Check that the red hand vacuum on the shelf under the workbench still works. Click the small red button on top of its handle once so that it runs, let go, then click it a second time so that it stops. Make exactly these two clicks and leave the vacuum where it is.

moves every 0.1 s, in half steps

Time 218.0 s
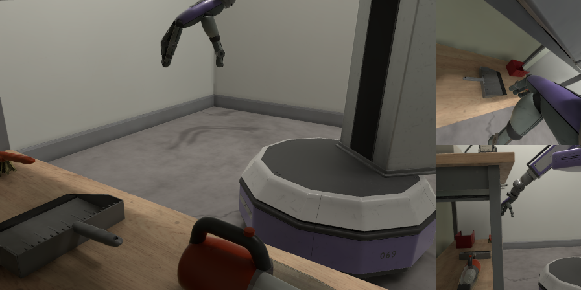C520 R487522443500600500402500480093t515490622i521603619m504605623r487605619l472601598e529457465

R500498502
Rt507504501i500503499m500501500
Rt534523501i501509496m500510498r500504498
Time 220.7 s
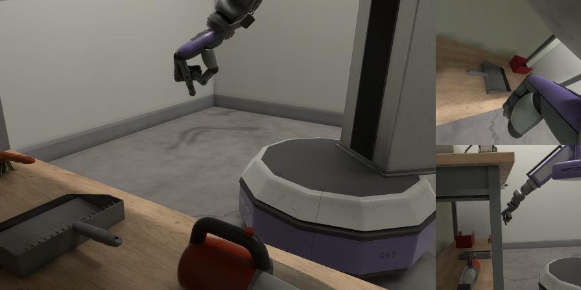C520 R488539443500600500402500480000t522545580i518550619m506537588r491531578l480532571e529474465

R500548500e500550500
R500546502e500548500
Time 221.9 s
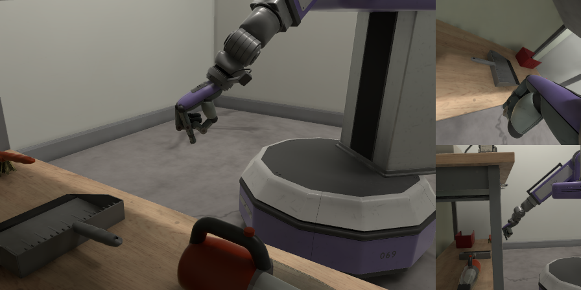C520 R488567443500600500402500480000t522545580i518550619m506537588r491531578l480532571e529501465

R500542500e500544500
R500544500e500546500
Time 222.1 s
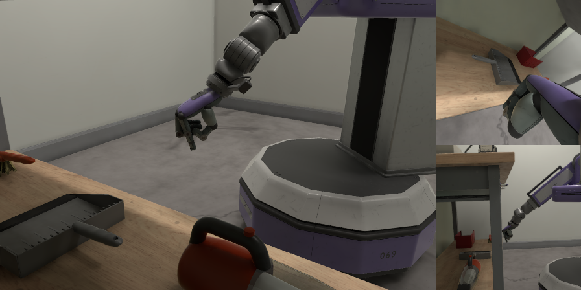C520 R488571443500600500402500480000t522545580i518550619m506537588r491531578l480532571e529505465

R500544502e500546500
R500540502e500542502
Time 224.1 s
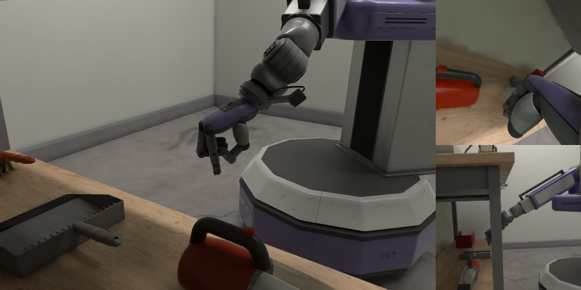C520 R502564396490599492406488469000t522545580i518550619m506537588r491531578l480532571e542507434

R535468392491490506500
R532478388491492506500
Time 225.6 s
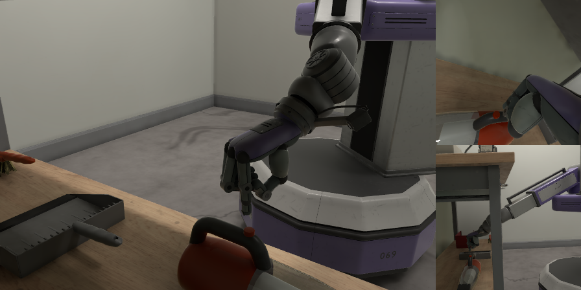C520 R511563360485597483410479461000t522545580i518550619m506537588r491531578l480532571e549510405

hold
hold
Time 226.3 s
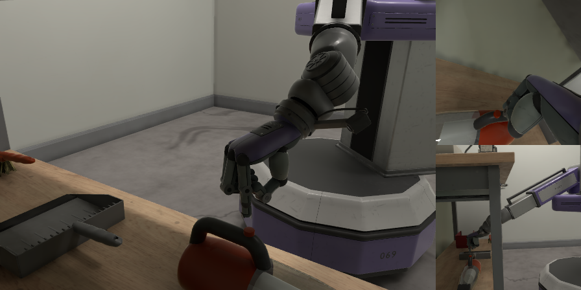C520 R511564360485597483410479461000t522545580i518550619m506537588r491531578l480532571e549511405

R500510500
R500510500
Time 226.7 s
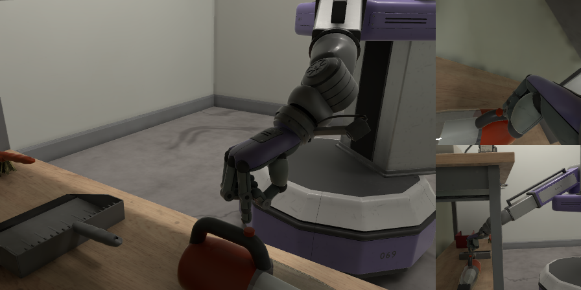C520 R511567360485597483410479461000t522545580i518550619m506537588r491531578l480532571e549513405

R500510500
R500510500
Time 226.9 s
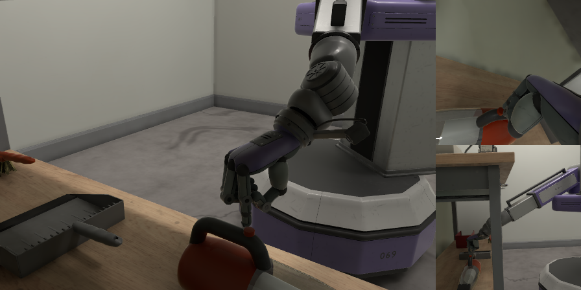C520 R511568360485597483410479461000t522545580i518550619m506537588r491531578l480532571e549514404

R500510500
R500510502
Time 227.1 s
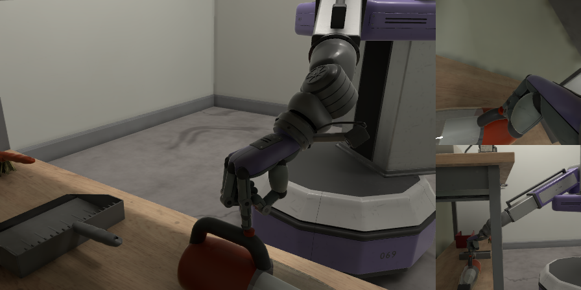C520 R511569360485597483410479461000t522545580i518550619m506537588r491531578l480532571e549515404

R500510502
R500510502
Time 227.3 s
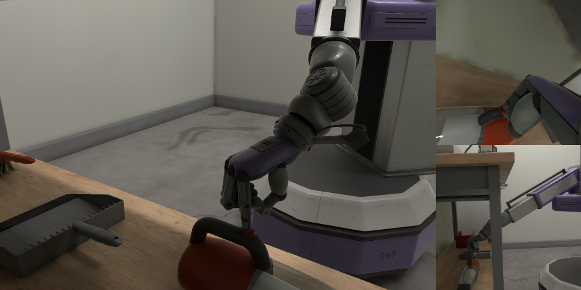C520 R511570360485597483410479461000t522545580i518550619m506537588r491531578l480532571e549516404

R500512500
R500498500
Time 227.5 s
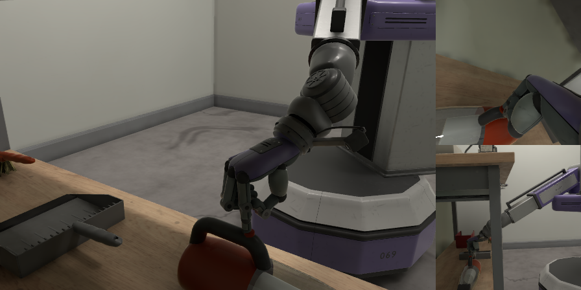C520 R511570360485597483410479461000t522545580i518550619m506537588r491531578l480532571e549516404

hold
hold
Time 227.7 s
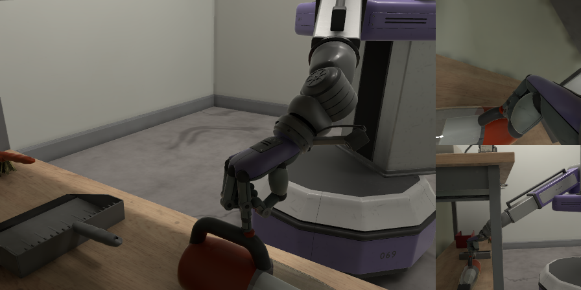C520 R511570360485597483410479461000t522545580i518550619m506537588r491531578l480532571e549516404

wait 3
R500498502
R500488502
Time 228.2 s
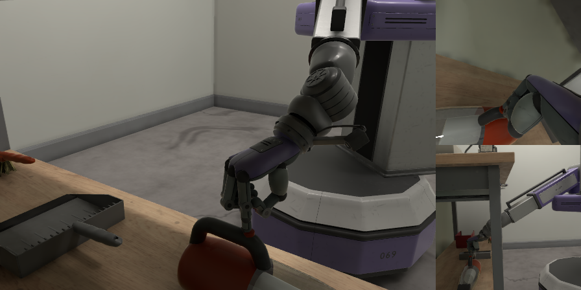C520 R511570360485597483410479461000t522545580i518550619m506537588r491531578l480532571e549516404

R500478502
R500478500
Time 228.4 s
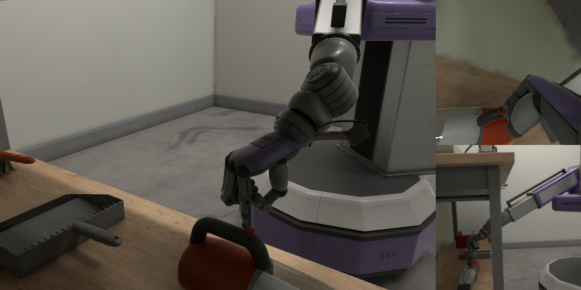C520 R511568360485597483410479461000t522545580i518550619m506537588r491531578l480532571e550514404

hold
R500502500
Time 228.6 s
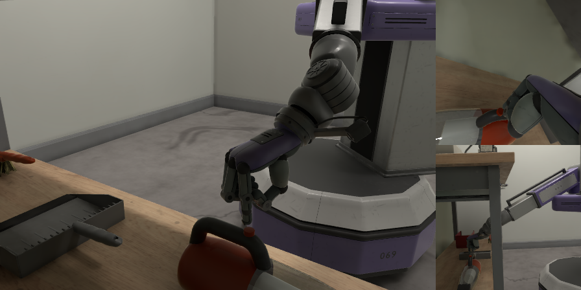C520 R511567360485597483410479461000t522545580i518550619m506537588r491531578l480532571e550513404

R500514500
R500518500
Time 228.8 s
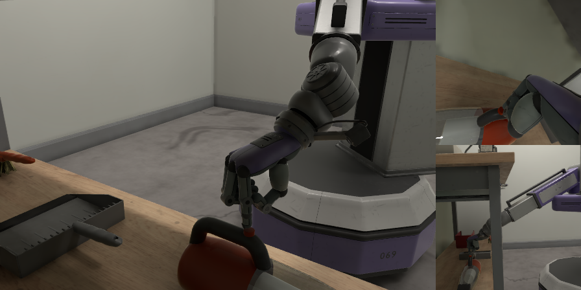C520 R512569360485597483410479461000t522545580i518550619m506537588r491531578l480532571e550514404

R498516500
R498510502
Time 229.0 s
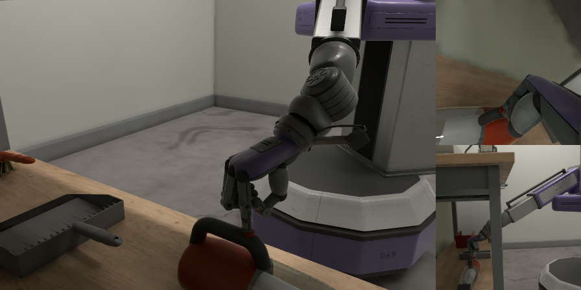C520 R511570360485597483410479461000t522545580i518550619m506537588r491531578l480532571e549516404

R500504502
R500486502
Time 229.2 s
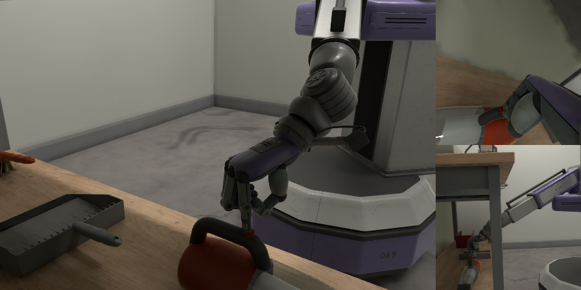C520 R511570360485597483410479461000t522545580i518550619m506537588r491531578l480532571e549516404

R500472502
R500474502
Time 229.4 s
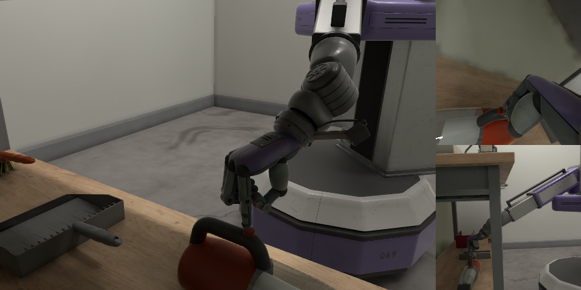C520 R511568360485597483410479461000t522545580i518550619m506537588r491531578l480532571e550514404

hold
R500496500
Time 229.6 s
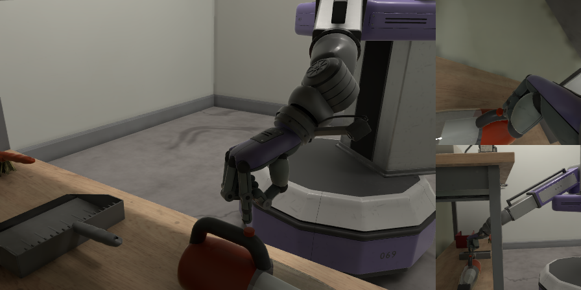C520 R511566360485597483410479461000t522545580i518550619m506537588r491531578l480532571e550513404

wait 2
R504480507
R510462518
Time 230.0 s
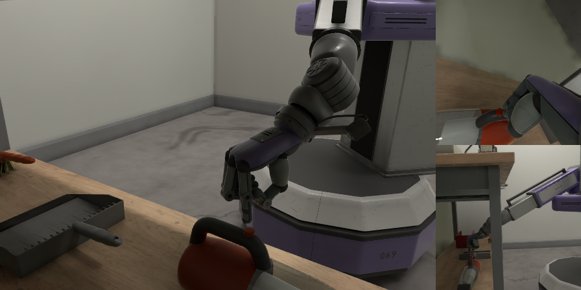C520 R512566360485597483410479461000t522545580i518550619m506537588r491531578l480532571e550512405

R528450543
R546450567
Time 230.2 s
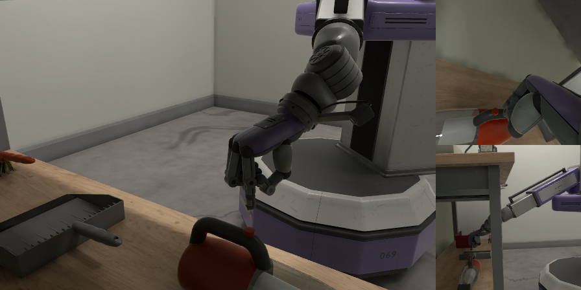C520 R514561364485597483410479461000t522545580i518550619m506537588r491531578l480532571e552508408

R559458587
R559468589
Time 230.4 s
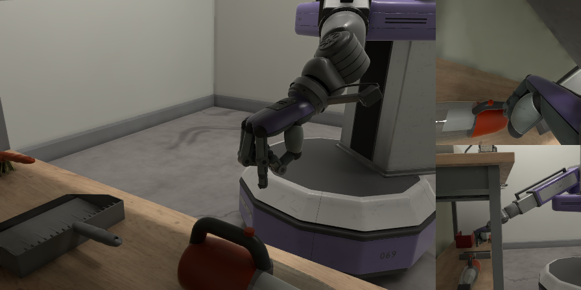C520 R519556372485597483410479461000t522545580i518550619m506537588r491531578l480532571e557503417

R548482573
R534490552
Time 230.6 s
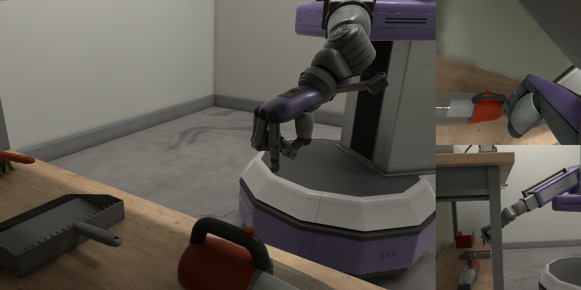C520 R523555378485597483410479462000t522545580i518550619m506537588r491531578l480532571e562501425

R518496527
hold
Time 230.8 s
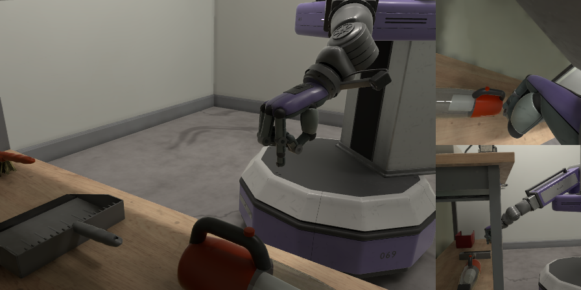C520 R526554383485597483410479461000t522545580i518550619m506537588r491531578l480532571e563500428

hold
hold
